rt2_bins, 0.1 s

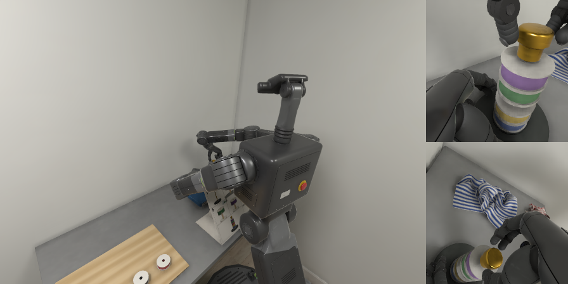R 551 -96 161, 0 0 -100, -6 -100 0, 38, tips 15 21 124, 23 73 125, 6 73 125, -10 40 65, -22 39 58. L 554 -75 28, -5 -67 -74, -99 14 -6, 89, tips 15 5 124, 24 -99 126, 7 -99 125, -10 -40 66, -21 -39 59. Base. Camera -401 576 828, 75 -52 -41, -54 -84 6

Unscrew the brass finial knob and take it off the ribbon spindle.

0 128 128 128 128 128 126 210 128 131 128 128 125 128 128 125 128 128 128 128 128 128 128 128 128 128 128 128 128 30 128 128 128 128 128 128 128 128 128 128 128 128 128 128 128 128 128 128
